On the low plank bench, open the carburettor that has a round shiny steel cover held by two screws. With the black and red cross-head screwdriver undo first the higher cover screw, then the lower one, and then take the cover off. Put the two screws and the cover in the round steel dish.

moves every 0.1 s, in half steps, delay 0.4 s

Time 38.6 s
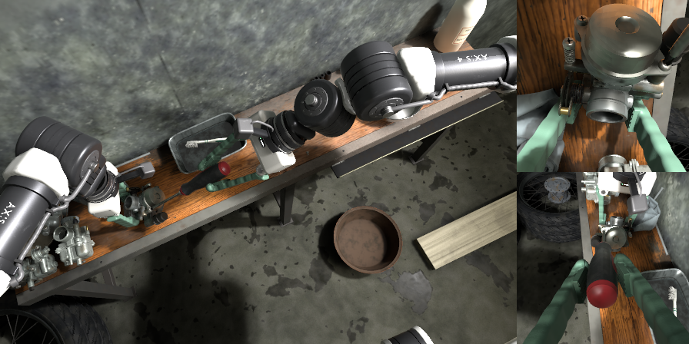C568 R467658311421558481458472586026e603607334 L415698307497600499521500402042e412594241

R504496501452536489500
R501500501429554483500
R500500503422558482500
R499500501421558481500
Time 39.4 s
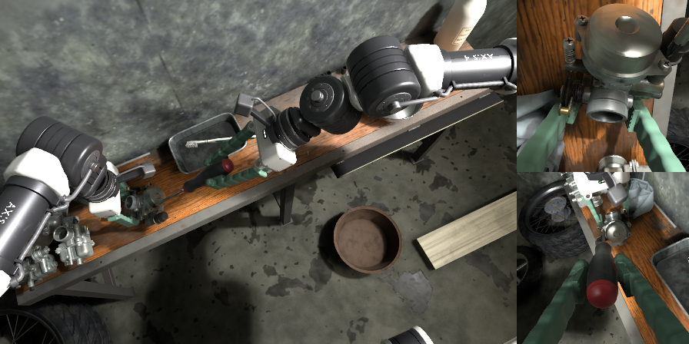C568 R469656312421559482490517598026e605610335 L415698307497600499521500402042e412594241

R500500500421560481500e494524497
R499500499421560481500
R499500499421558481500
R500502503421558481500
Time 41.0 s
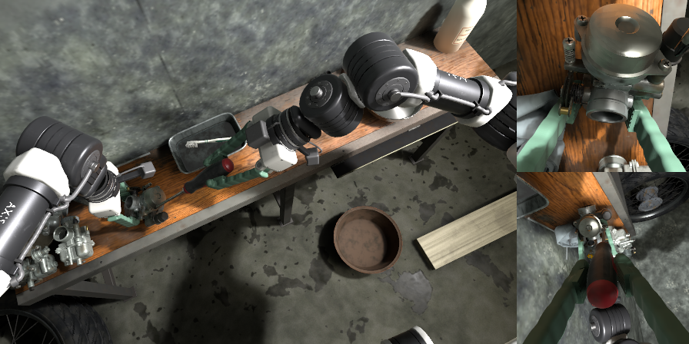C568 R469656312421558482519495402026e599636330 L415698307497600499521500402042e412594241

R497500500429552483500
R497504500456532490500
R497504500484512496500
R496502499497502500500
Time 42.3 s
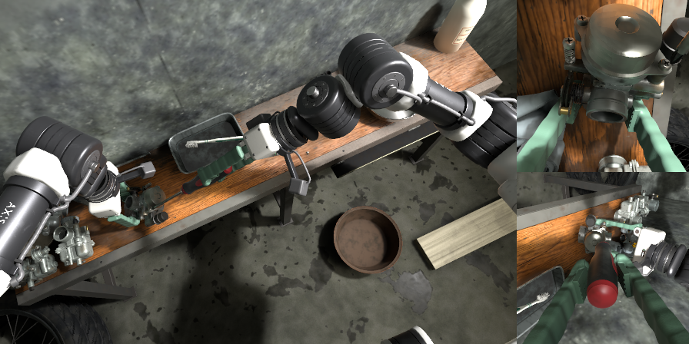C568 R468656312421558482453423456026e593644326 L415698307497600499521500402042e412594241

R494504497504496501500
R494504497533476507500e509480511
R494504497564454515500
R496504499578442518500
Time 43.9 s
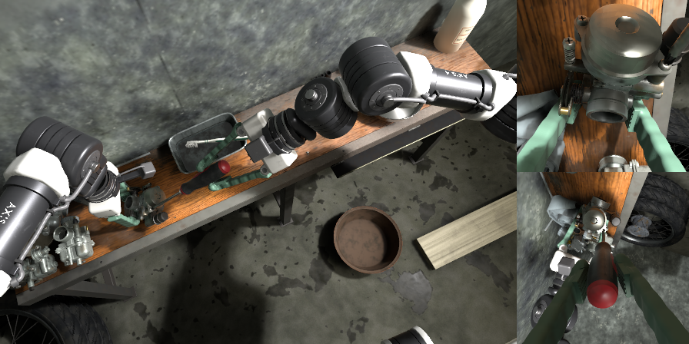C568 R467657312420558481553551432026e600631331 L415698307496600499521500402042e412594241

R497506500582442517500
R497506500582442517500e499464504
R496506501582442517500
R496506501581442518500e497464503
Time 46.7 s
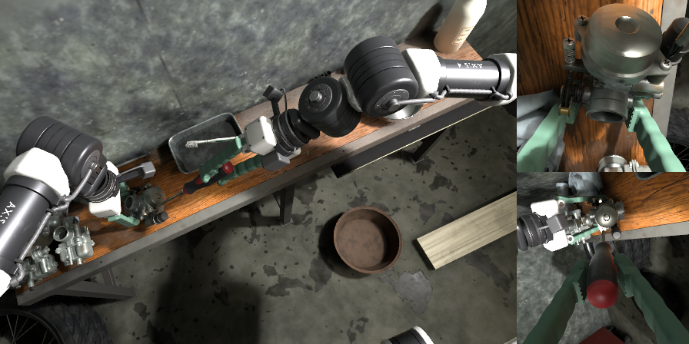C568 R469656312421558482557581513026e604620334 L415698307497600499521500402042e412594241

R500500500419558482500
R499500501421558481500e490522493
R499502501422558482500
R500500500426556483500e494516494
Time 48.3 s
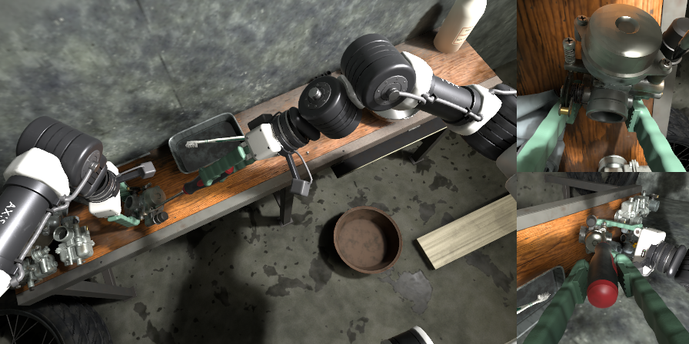C568 R469656312421558482453423457026e596641328 L415698307497600499521500402042e412594241

R493506501
R494504500
R494504497
R494504497504496501500
R494504497534476508500e506486506
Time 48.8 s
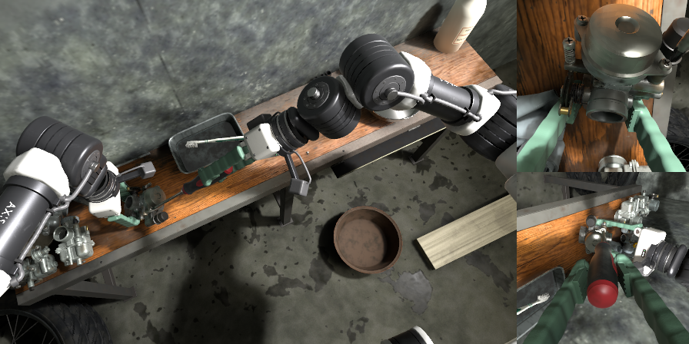C568 R469657312421558482453423456026e596641328 L415698307497600499521500402042e412594241

R496504499564452515500
R496504499576442517500
R494504497579442519500
R496506499579440519500
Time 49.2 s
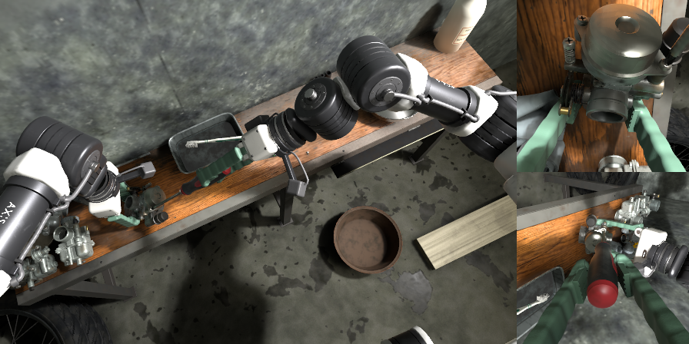C568 R468657312421559482454424455026e595641327 L415698307497600499521500402042e412594241

R496506499581440518500
R494504497581440518500e509466511
R496506499581442518500
R496506499579442517500
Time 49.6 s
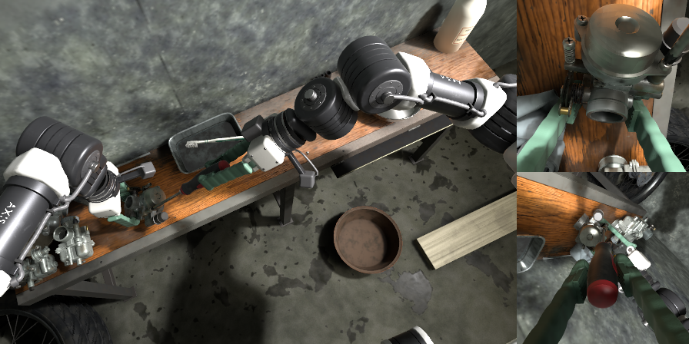C568 R467657312421558482489457410026e598636330 L415698307497600499521500402042e412594241

R496506499581442518500
R496506499581440518500
R496506499581442518500
R496506499581442518500e503464506
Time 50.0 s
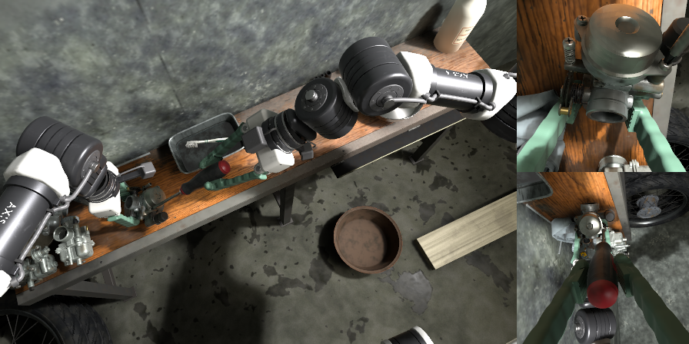C568 R467657312421558482534517407026e600630332 L415698307497600499521500402042e412594241

R496506499581442518500
R496506499581442518500
R496506499581442518500
R496506501581442518500
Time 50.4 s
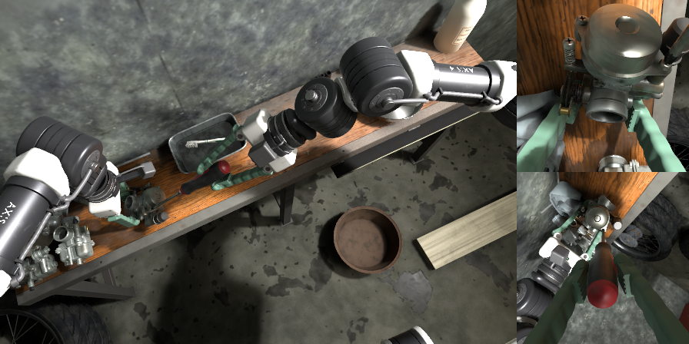C568 R467657312421558481558562447026e602624333 L415698307497600499521500402042e412594241

R494506500581442518500e500462503
R494506500582442519500
R496506499582442519500
R494506500581442518500
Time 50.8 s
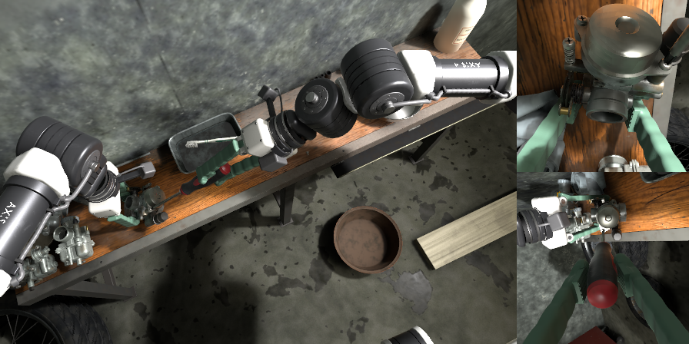C568 R468657312421558481552581528026e603617334 L415698307497600499521500402042e412594241

R494506500581442518500
R494506500582442519500e496466499
R494506500582442519500
R494504500578444518500
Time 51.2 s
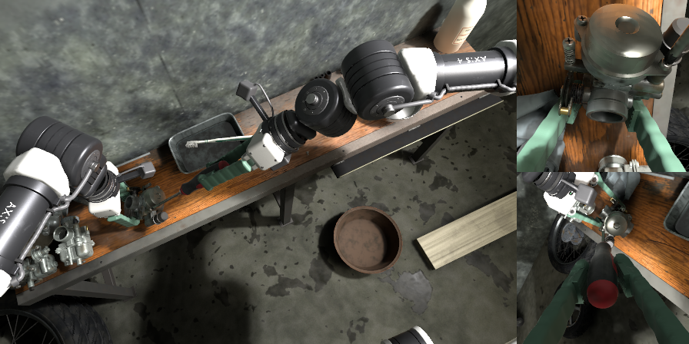C568 R468657312421558481521555580026e604610335 L415698307497600499521500402042e412594241

R500500500552462512500
R508494500
R510494501479518496500e510500501
R504496501443544486500e504514501
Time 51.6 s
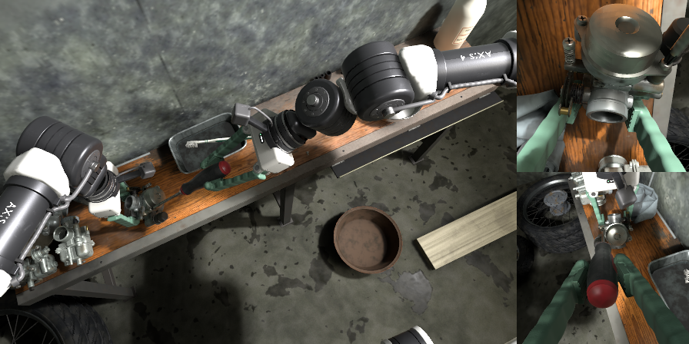C568 R468657312421558481471491595026e604603334 L415698307497600499521500402042e412594241

R500500500425554482500
R499500501421558481500
R501502501421558481500
R500500500422558482500e504528501
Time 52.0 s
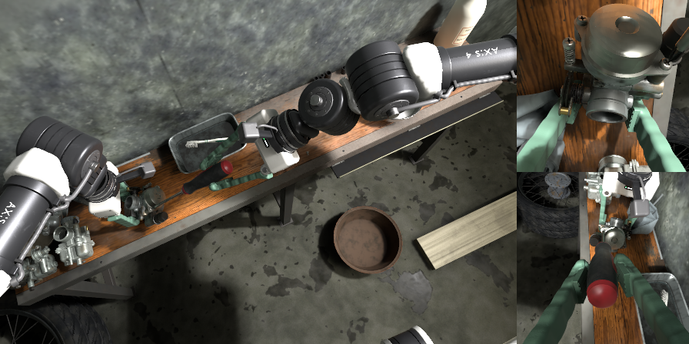C568 R469656312421558482462475589026e605600334 L415698307496600499521500402042e412594241

R499500501422560482500
R499500501422560482500
R500500500421558481500
R500500500419558482500e494528497
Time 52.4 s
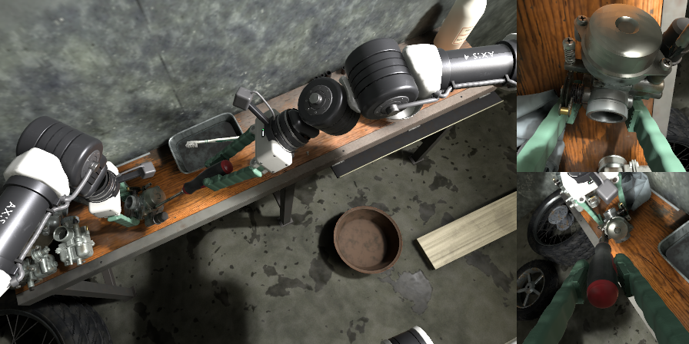C568 R469656312421559482498527596026e605607335 L415698307496600499521500402042e412594241

R499500501422558482500
R500500500422558482500
R500500500421558481500
R500500500421558481500e494524497
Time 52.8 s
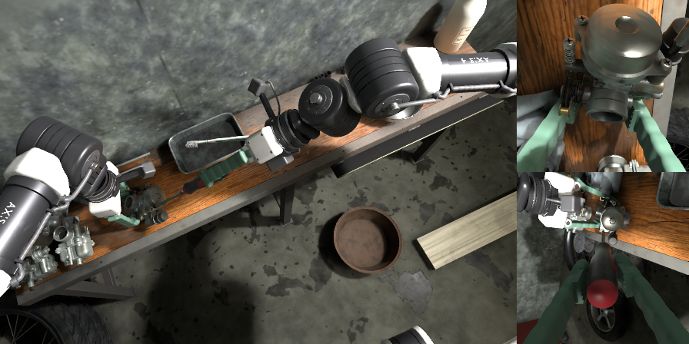C568 R469656312421559482545575548026e605614335 L415698307497600499521500402042e412594241

R500502500421560481500
R500502500421560481500
R499500501422558482500
R499500501422558482500e494524494
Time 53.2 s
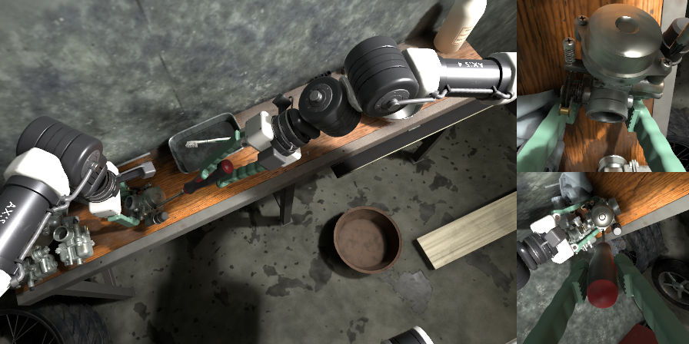C568 R469656312421558482561575476026e604620334 L415698307497600499521500402042e412594241

R500500500419558482500
R500500500419558482500
R499500501422558482500
R499500501422558482500
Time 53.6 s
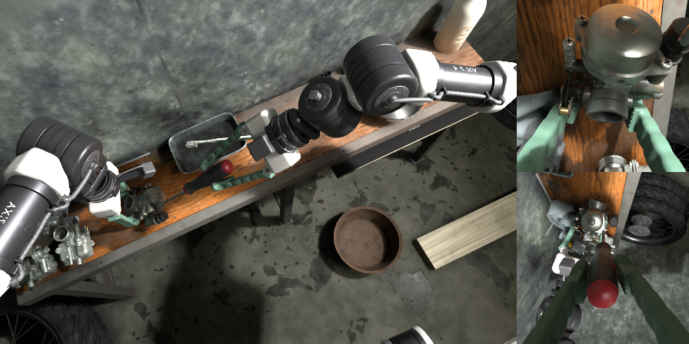C568 R469656312421559482544534417026e602627333 L415698307497600499521500402042e412594241

R499500499421558481500
R500500500421560481500
R500500500421560481500
R500500500442542488500
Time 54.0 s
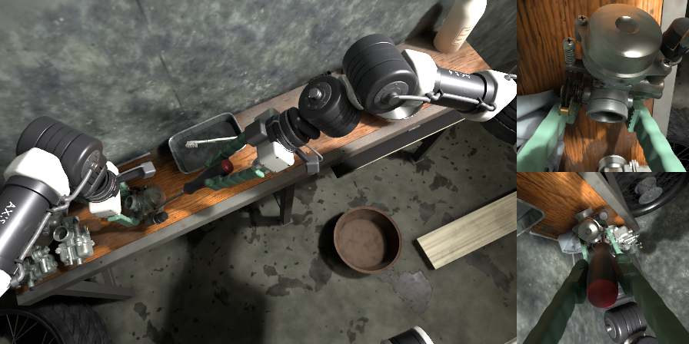C568 R469656312421558482503474404026e600633331 L415698307497600499521500402042e412594241

R499500501475518494500
hold
R500500500
R500500500500500500500
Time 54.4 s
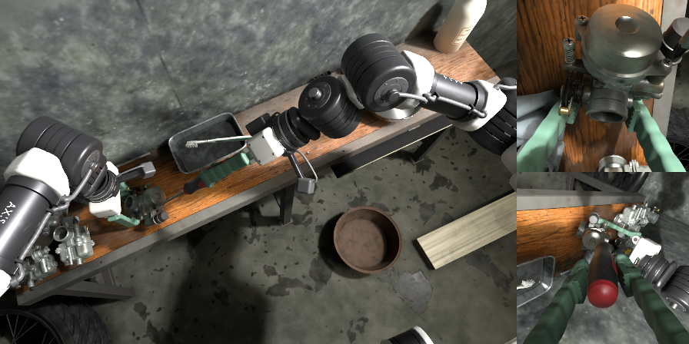C568 R469656312421559482459428444026e597639329 L415698307497600499521500402042e412594241

R499502501
R497502503
R496504501
R494504500
R493504499
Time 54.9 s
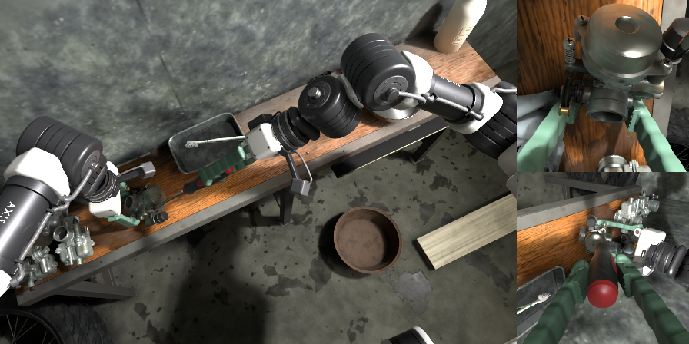C568 R469656312421559482453423456026e596640328 L415698307497600499521500402042e412594241

R494504497
R496504499520486506500
R496504499552462512500
R496504499574446517500
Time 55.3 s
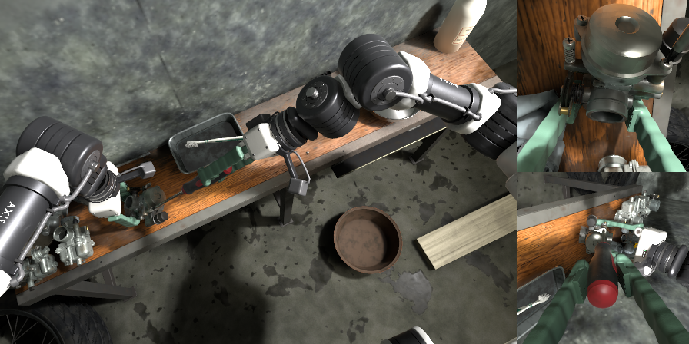C568 R468657312421559482453423456026e596640328 L415698307497600499521500402042e412594241

R496504499579440519500
R496504499581440518500
R496504499581440518500e507470510
R494504497581440518500
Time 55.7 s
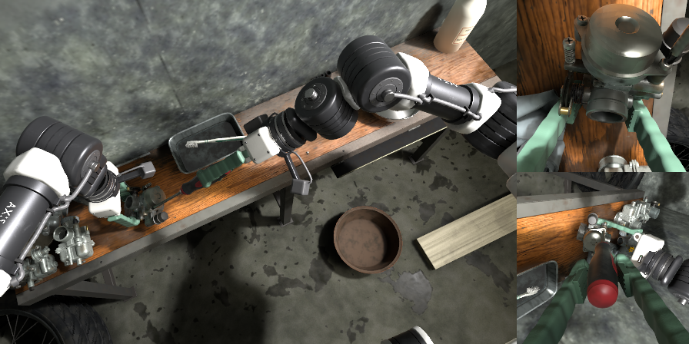C568 R468657312421558482464431437026e596639328 L415698307497600499521500402042e412594241

R496506499579442519500
R496506499579442519500e509470508
R496506499581440518500
R496504499582442517500
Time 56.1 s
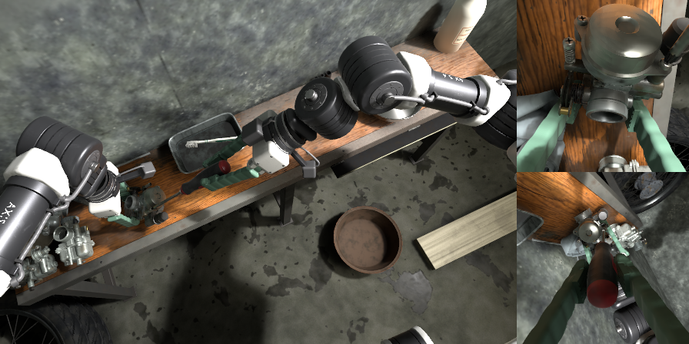C568 R468657312421558482508480402026e599634330 L415698307497600499521500402042e412594241

R496506499581442518500
R497506500581442518500
R496506499581442518500e503466506
R496506499581442518500
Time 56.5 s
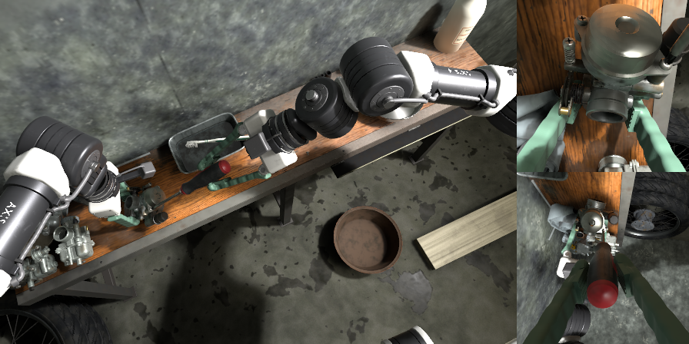C568 R468657312421558481543533416026e601627332 L415698307497600499521500402042e412594241

R494506500581442518500
R496506501581442518500
R494506500581442518500
R494506500581442518500e499462501
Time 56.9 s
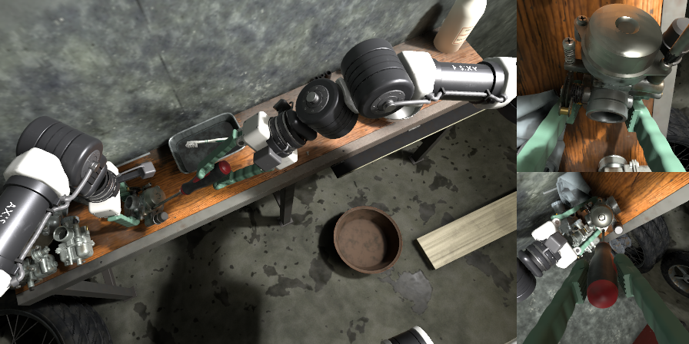C568 R468657312420558482561575475026e603621334 L415698307497600499521500402042e412594241

R494506500582442519500
R494506500582442519500
R494506500581442518500
R494504500581442518500
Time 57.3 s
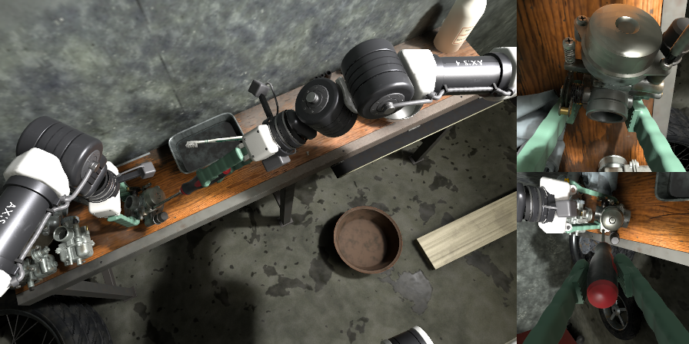C568 R468657312421558481540573555026e603615334 L415698307497600499521500402042e412594241

R496506499582442519500e492462497
R496506499582442519500
R497502500567454515500
R504496501534476508500
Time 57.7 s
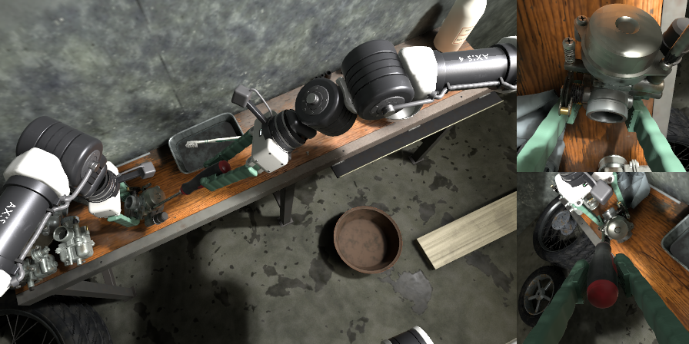C568 R468657312421558481497528596026e604607334 L415698307497600499521500402042e412594241

R508494503496504499500
R508494503455534489500
R503498500429552483500
R499500501422558482500e503530503
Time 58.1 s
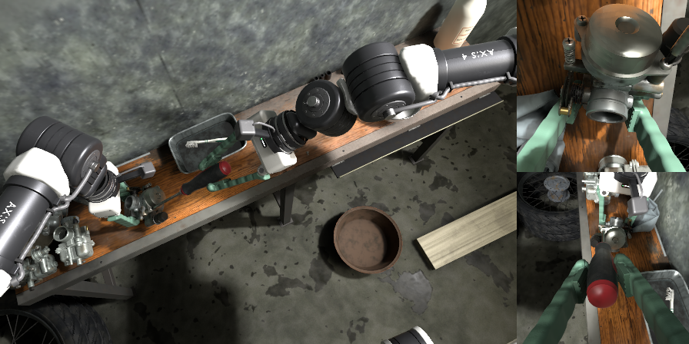C568 R468657312421558481461476589026e604600334 L415698307497600499521500402042e412594241

R499500501422558482500
R500500500421558481500
R501500501421558481500e500528500
R500502503422558482500
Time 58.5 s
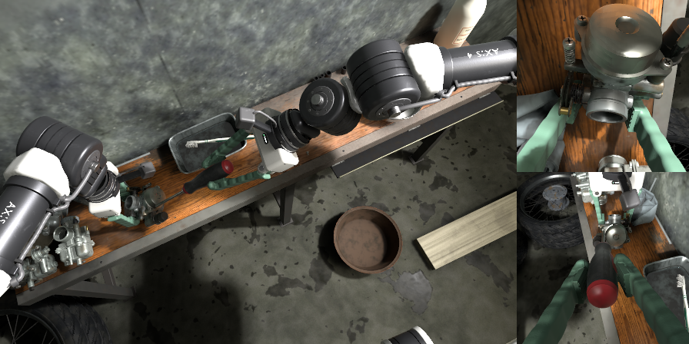C568 R469656312421558482471490595026e605603334 L415698307496600499521500402042e412594241

R499500501422560482500
R499500499421560481500e499526499
R500500500421558481500
R500500500422558482500
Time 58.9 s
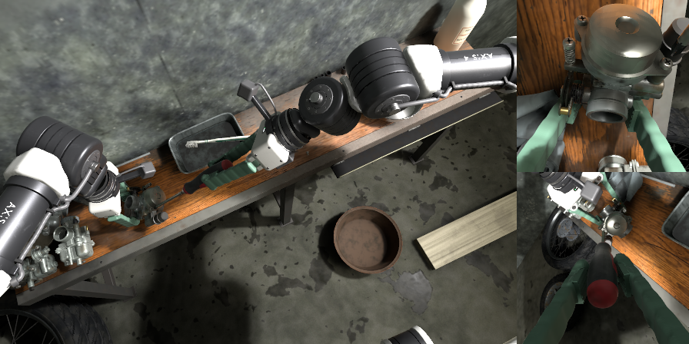C568 R469656312421559481521554581026e605609335 L415698307496600499521500402042e412594241

R500502500422558482500
R499500499419558482500
R499500501419558482500e493526496
R499500501422558482500
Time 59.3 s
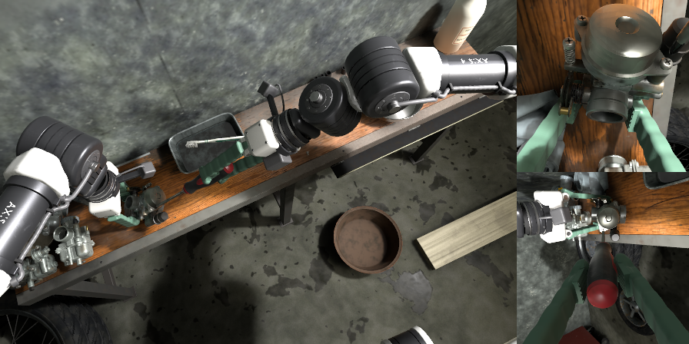C568 R469656312421559482553580529026e604616334 L415698307497600499521500402042e412594241

R500500500422560482500
R500500500421560481500
R500500500421558481500e491522494
R500500500421558481500
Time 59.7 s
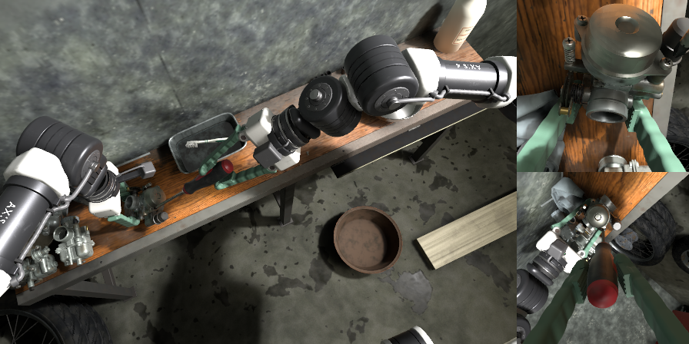C568 R469656312421558481558563448026e603623333 L415698307497600499521500402042e412594241

R499500501421558481500
R499502501422558482500
R500500500421558483500
R501500499419558482500
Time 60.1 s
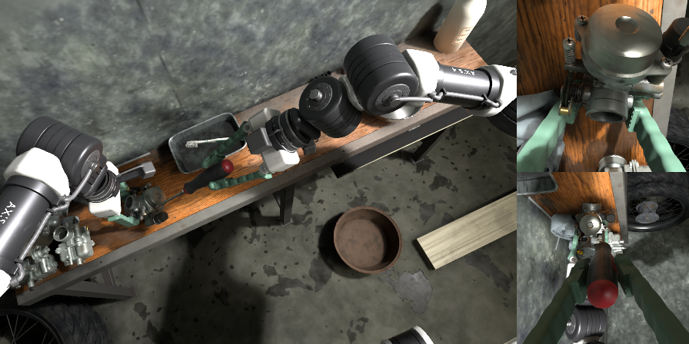C568 R469656312421559482529510405026e601629332 L415698307497600499521500402042e412594241

R500502500421558481500
R497500500432552483500
R499500501462530490500
hold
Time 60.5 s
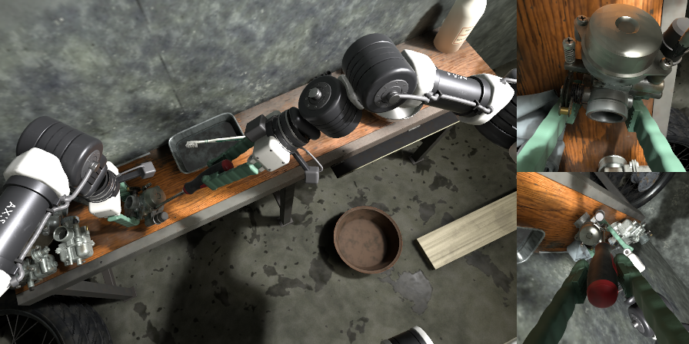C568 R469656312421558482484452414026e599635330 L415698307497600499521500402042e412594241

R500500500
R500500500499500501500
hold
hold
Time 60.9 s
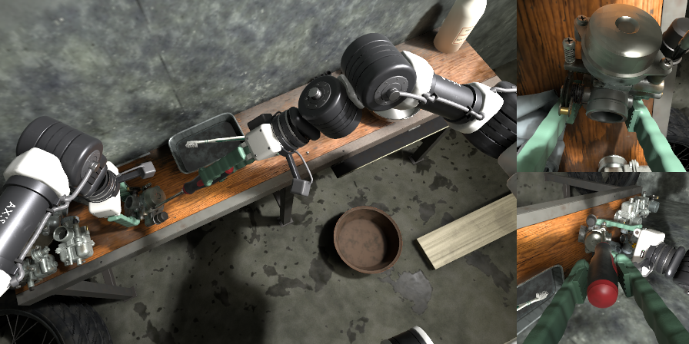C568 R469656312421559482453424455026e596640328 L415698307497600499521500402042e412594241

R497502500
R496504501
R493504501
R494504500
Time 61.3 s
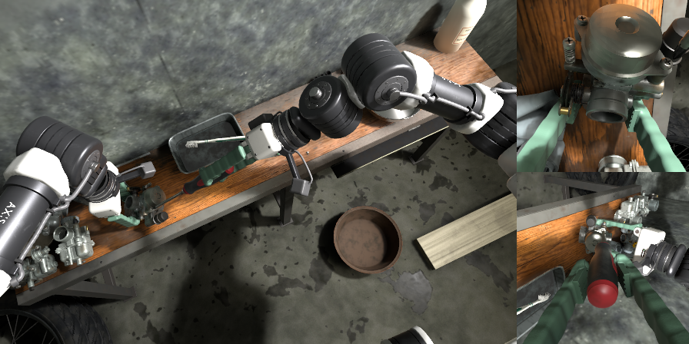C568 R469656312421558482453423456026e597640328 L415698307497600499521500402042e412594241

R494504497
R494504497506496500500
R494504497534476508500
R496504499564454515500
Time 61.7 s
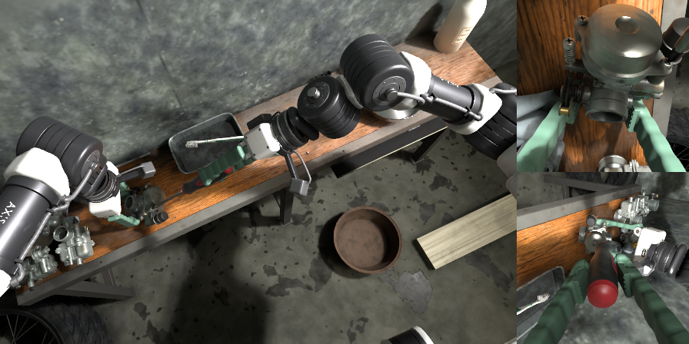C568 R468657312421558482453423456026e596640328 L415698307497600499521500402042e412594241

R496504499576442519500
R496504499579440519500
R496504499579440519500
R494504497581442518500e507468510
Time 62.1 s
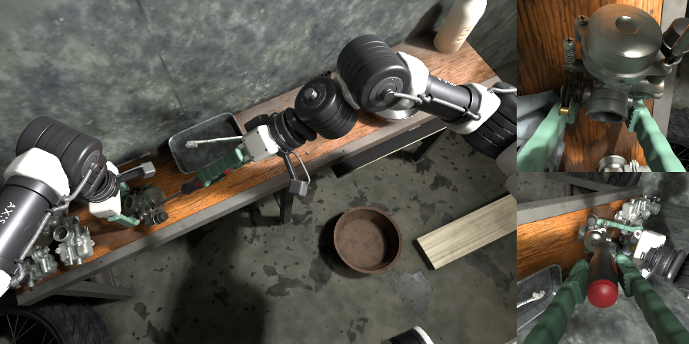C568 R468657312421559482459428445026e596639328 L415698307497600499521500402042e412594241

R494504497581442518500
R496506499581440518500
R496506499581440518500
R496506499581442518500
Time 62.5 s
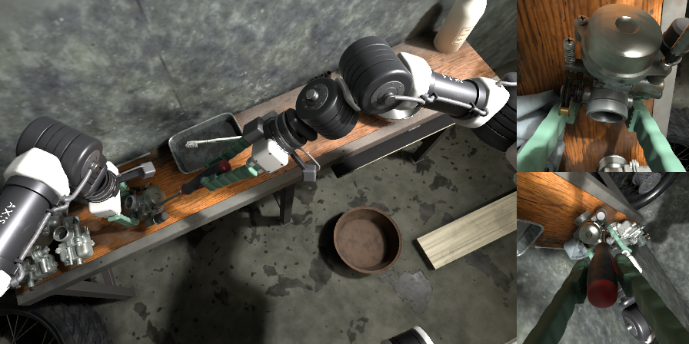C568 R468657312421558482501471404026e598635330 L415698307497600499521500402042e412594241

R496506499581442518500e504466507
R496506499581442518500
R496506499581442518500
R496506499581442518500
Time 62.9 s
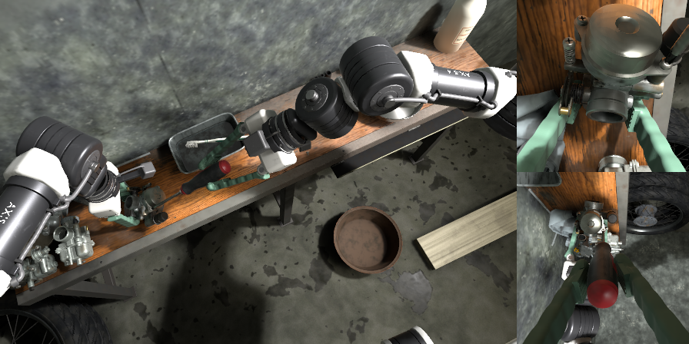C568 R468657312421558482543532415026e601629332 L415698307497600499521500402042e412594241

R496506499581442518500
R496506499581442518500e501462504
R494506500581442518500
R494506500581442518500
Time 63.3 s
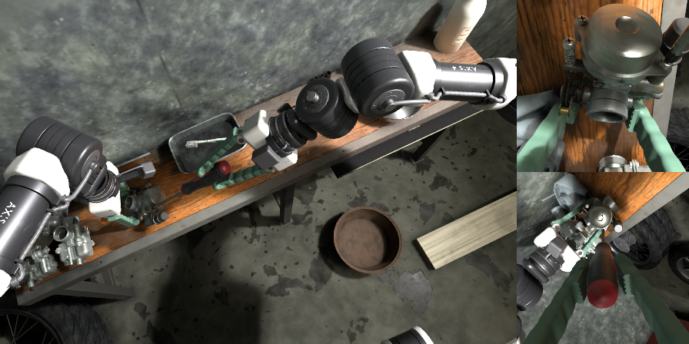C568 R468657312421558482560571464026e603622333 L415698307497600499521500402042e412594241

R494506500581442518500
R494506500581442518500
R496506499582442519500e497464500
R496506499582442519500
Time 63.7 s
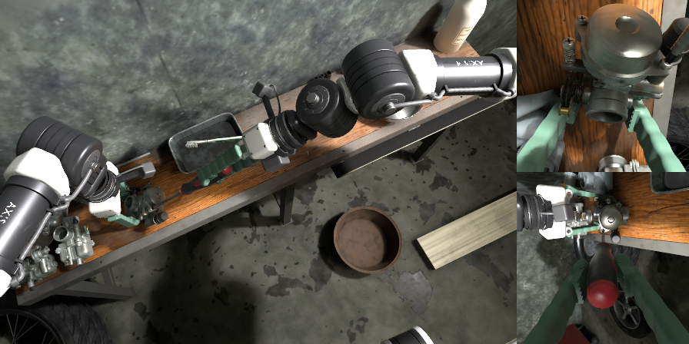C568 R468657312421558481545577545026e604615334 L415698307497600499521500402042e412594241

R494506500581442518500
R494504500581442518500
R494504500578444518500
R500500500555462512500
